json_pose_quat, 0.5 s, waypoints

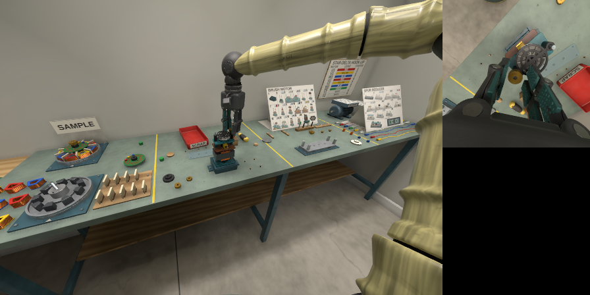R 682 -222 204, 0 0 -100, 81 59 0, 34. Base. Head -15 33. Camera 136 -25 477, 81 -22 -54, -27 -96 0
{"arm": {"position": [0.682, -0.222, 0.204], "rotation": [0.001, -0.454, -0.891, 0.000], "gripper": 0.034}, "base": [0.000, 0.000, 0.000], "head": [-0.270, 0.575]}

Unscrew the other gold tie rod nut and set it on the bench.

{"arm": {"position": [0.682, -0.222, 0.205], "rotation": [-0.002, -0.804, -0.595, -0.003]}, "head": [-0.272, 0.575]}
